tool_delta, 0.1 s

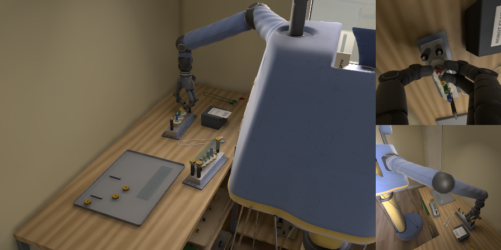R -10 1029 1989, -1 100 -6, 73 -3 -69, 18, tips 0 -21 158, 15 19 160, -15 20 160. Base. Camera 1127, 0 50 87, 100 -1 0

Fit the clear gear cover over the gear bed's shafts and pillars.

R499501484500500500499t500500500i500500500m500500500 B500500500
